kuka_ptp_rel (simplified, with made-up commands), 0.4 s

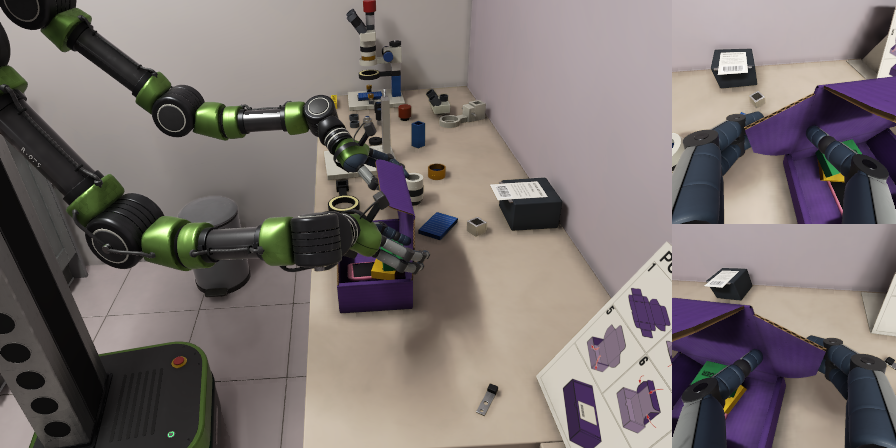R joints 26 28 72 64 -84 36, 758 -364 913, 83 13 -54, 15 -99 -1, 48, tips 0 -32 146, 12 31 147, -12 34 147. L joints -18 39 54 60 -59 41, 799 -117 916, 75 -39 -53, -46 -89 0, 47, tips 0 33 145, 12 -30 147, -12 -32 147. Torso joints 582. Base. Camera 535 -1137 1482, 10 84 -53, 98 -16 -8

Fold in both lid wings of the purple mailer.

R: PTP_REL {A1 -2.43, A2 -4.70, A3 7.55, A4 -4.23, A5 8.48, A6 8.13}
R: GRIP(20.0)
R: SET_thumb({thumb_x 0.0, thumb_y 15.3, thumb_z -5.5})
R: SET_index({index_x 0.0, index_y -11.7, index_z -3.0})
R: SET_middle({middle_x 0.0, middle_y -11.0, middle_z -2.7})
L: PTP_REL {A1 -3.21, A2 -3.25, A3 5.78, A4 -8.52, A5 8.44, A6 12.01}
L: GRIP(32.7)
L: SET_thumb({thumb_x 0.0, thumb_y -8.5, thumb_z -2.4})
L: SET_index({index_x 0.0, index_y 7.4, index_z -2.0})
L: SET_middle({middle_x 0.0, middle_y 6.3, middle_z -1.7})
